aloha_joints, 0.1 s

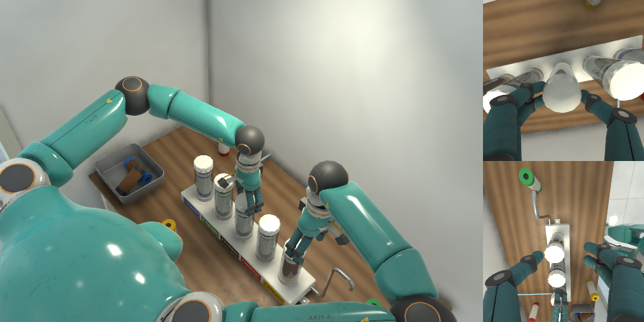R joints 107 85 -86 123 -72 83 70, 372 -259 302, 0 0 -100, -98 20 0, 61, tips 0 -40 146, 12 39 147, -12 38 147. L joints 103 29 -84 86 -83 80 141, 450 -29 203, 1 0 -100, 45 89 0, 47, tips 0 31 145, 12 -33 146, -12 -32 146. Torso joints 479. Base. Camera -143 -412 1128, 56 38 -73, 60 -80 4
[1.790, 0.512, -1.473, 1.509, -1.456, 1.395, 2.454, 0.37, 0.000, 0.031, 0.145, 0.012, -0.033, 0.146, -0.012, -0.032, 0.146, 1.866, 1.489, -1.500, 2.144, -1.259, 1.457, 1.216, 0.49, 0.000, -0.040, 0.146, 0.012, 0.039, 0.147, -0.012, 0.038, 0.147, 0.479, 0.000, 0.000, 0.000]

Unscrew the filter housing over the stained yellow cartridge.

[1.777, 0.515, -1.455, 1.516, -1.471, 1.410, 1.984, 0.25, 0.000, -0.007, 0.127, 0.012, 0.001, 0.135, -0.012, 0.001, 0.135, 1.867, 1.488, -1.500, 2.146, -1.259, 1.457, 1.218, 0.49, 0.000, -0.041, 0.146, 0.012, 0.039, 0.147, -0.012, 0.039, 0.147, 0.479, 0.000, 0.000, 0.000]
